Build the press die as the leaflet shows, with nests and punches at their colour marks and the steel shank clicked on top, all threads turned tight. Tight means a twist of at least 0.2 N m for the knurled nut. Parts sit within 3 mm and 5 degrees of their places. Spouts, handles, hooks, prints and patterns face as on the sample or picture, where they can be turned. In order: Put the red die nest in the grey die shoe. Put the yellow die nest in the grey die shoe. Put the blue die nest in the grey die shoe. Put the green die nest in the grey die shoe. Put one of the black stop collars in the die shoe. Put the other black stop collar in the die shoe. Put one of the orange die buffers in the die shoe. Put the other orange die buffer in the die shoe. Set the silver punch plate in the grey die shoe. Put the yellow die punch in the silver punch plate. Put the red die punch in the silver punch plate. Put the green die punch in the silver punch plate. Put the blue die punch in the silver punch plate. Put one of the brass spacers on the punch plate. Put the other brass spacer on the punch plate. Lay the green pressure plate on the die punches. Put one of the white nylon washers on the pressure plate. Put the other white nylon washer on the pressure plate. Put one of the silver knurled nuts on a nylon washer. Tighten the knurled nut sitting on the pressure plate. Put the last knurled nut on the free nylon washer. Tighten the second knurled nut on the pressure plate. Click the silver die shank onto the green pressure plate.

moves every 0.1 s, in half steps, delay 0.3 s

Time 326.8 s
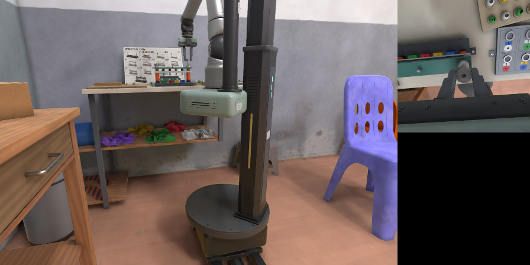C515 R484481616500600500597500523027e516389538

R500516500
R500512500
R500512500
R500512500
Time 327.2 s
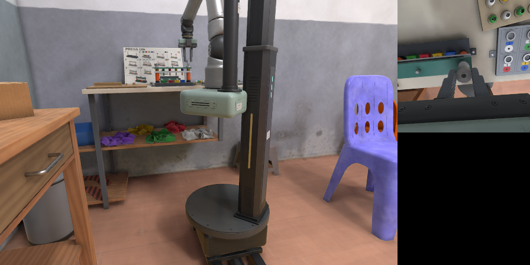C515 R484483616500600500597500523027e516389539

R500512500
R500510500
hold
hold
